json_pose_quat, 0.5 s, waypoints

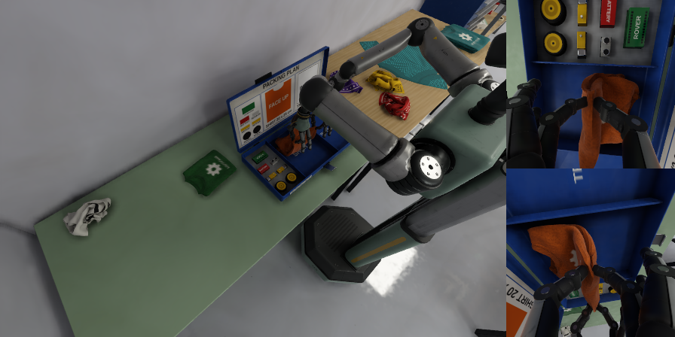R 526 -11 147, -8 33 -94, -100 2 9, 3, tips 0 -12 145, 23 78 145, 0 8 146, -23 78 146. L 530 143 149, -8 17 -98, 100 -3 -9, 3, tips 0 12 144, 23 -78 145, 0 -9 146, -23 -83 143. Base. Camera 129 796 1053, 38 -36 -85, -65 -76 3
{"right": {"position": [0.526, -0.011, 0.147], "rotation": [0.087, -0.684, 0.709, 0.151], "gripper": 0.003, "thumb": [0.000, -0.012, 0.145], "index": [0.023, 0.078, 0.145], "middle": [0.000, 0.008, 0.146], "ring": [-0.023, 0.078, 0.146]}, "left": {"position": [0.530, 0.143, 0.149], "rotation": [0.090, -0.718, -0.689, -0.030], "gripper": 0.003, "thumb": [0.000, 0.012, 0.144], "index": [0.023, -0.078, 0.145], "middle": [0.000, -0.009, 0.146], "ring": [-0.023, -0.083, 0.143]}, "base": [0.000, 0.000, 0.000]}

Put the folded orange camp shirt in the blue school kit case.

{"right": {"position": [0.458, -0.012, 0.090], "rotation": [0.023, -0.671, 0.712, 0.209], "gripper": 0.000, "thumb": [0.000, -0.005, 0.142], "middle": [0.000, -0.004, 0.141]}, "left": {"position": [0.462, 0.144, 0.090], "rotation": [0.148, -0.716, -0.681, 0.034], "gripper": 0.000, "thumb": [0.000, 0.005, 0.141], "middle": [0.000, 0.001, 0.141], "ring": [-0.023, -0.082, 0.144]}}
